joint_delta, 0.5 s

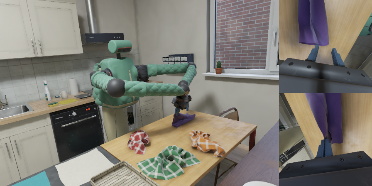R joints 91 18 -101 100 -71 83 -12, 647 103 218, -34 0 -94, 94 0 -34, 2. L joints 89 65 -102 130 79 -80 -22, 585 287 194, 3 1 -100, -100 -3 -3, 43. Torso joints 691. Base. Camera 1498 -898 707, -77 60 -23, 63 78 -8

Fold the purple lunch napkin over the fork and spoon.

R500500500500501501500498 L489489484547358503710491 T499
